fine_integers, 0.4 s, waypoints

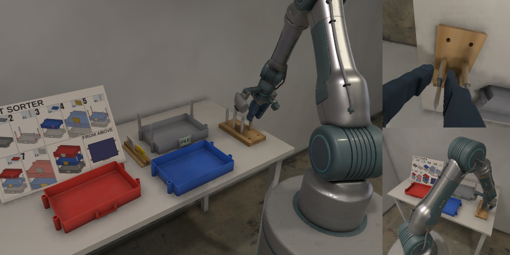R 613 -95 873, 38 7 -92, -17 98 0, 25. Camera -382 499 1465, 83 -27 -49, -31 -95 0
61277,-9490,87310,-2383,27380,515,2462

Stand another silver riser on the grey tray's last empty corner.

62390,-9449,84937,-2394,27349,492,2462
